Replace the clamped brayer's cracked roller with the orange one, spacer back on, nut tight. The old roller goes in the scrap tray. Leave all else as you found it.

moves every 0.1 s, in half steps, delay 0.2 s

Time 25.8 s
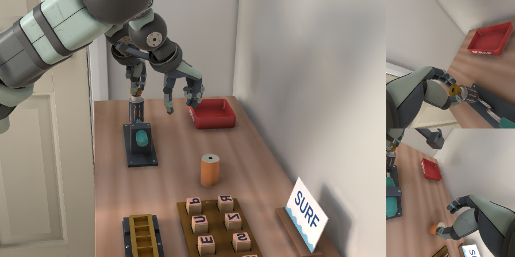C525 R497608499500600500573500568045t513510604i520568605m505568605r491534555e476534419 L468621554500600501476501403027t513480604i520441604m504440604r492464547e415526541

L494500501500608500500t500504500m501498500r500501504
L494500501498608499500i500499500r500501504e437492598
L494500501498610499500r500501504e440492575
L496498502498612499500i500499500r500501504e451498556
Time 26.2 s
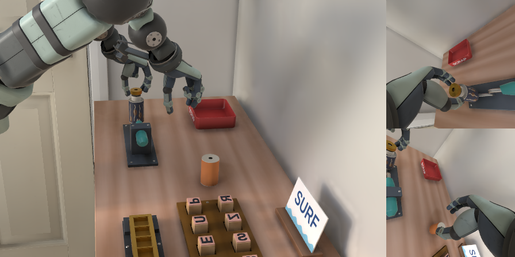C525 R497608499500600500573500568045t513510604i520568605m505568605r491534555e476534419 L467621554499600500416499445039t512486604i520435605m505434605r492465551e402521558

L497496500500612497500
L499498502501614498500
L498500506500614500500
L496500505500614500500
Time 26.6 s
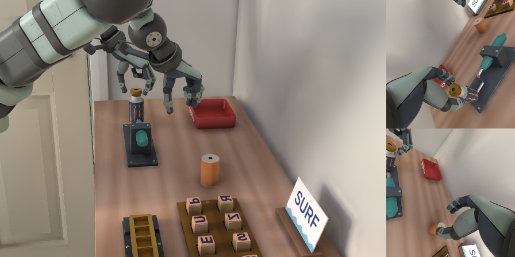C525 R497608499500600500573500568045t513510604i520568605m505568605r491534555e476534419 L467621553500600500403500524040t513487604i520435605m505434605r492466555e394524571

L497500503498612499500
L500498500500612500500t500497500i500503500m500502500
L497498500500610500500t500495500i500505500m500505500
L497498500500602500500m500506500
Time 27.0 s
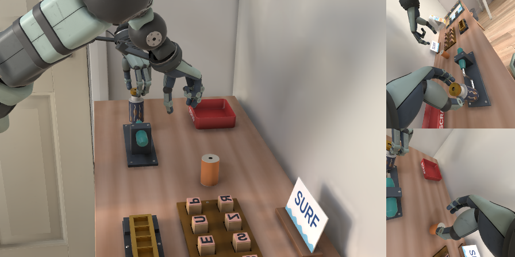C525 R497608499500600500573500568045t513510604i520568605m505568605r491534555e476534419 L467621555500600500454500589040t513487604i520435605m505435605r492466555e402533575

L497500500500580500500t500496500i500504500
L497500500500552500500i500504500m500499500
L494500501500524500500t500497500i500504500
L494498501502498501500t500497500i500499500
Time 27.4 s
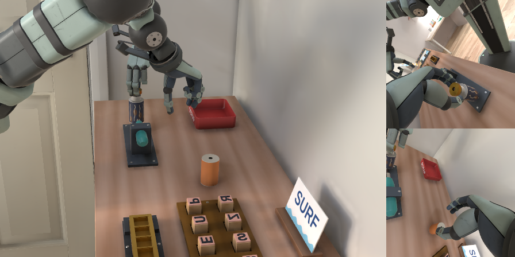C525 R497608499500600500573500568045t513510604i520568605m505568605r491534555e476534419 L468621555501600500520500598030t513482604i520440605m505440605r492466555e413541571

L496498502500472500500
L497498500500446500500t500500501i499501500
L496498499500416500500t501489498i499508499m500506499r500500499
L495498496500396500500t502476491i498515496m499512496r500500497
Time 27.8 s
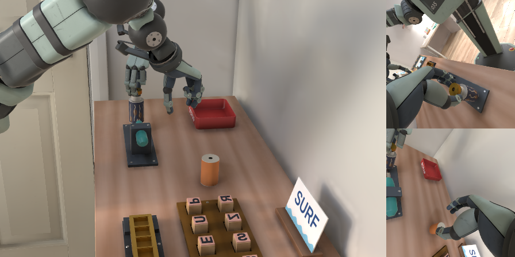C525 R497608499500600500573500568045t513510604i520568605m505568605r491534555e476534419 L467621555500600500511500599028t513479604i520439605m505438605r492466555e410538572

L495498496500388500500t502475490i498515496m499513496
L498498496500390500500t503473488i498516495m500513495e445462507
L500498497501390498500t504471486i498518494m500515494r500500498
L501498498501388498500t505469485m500516494r500500498
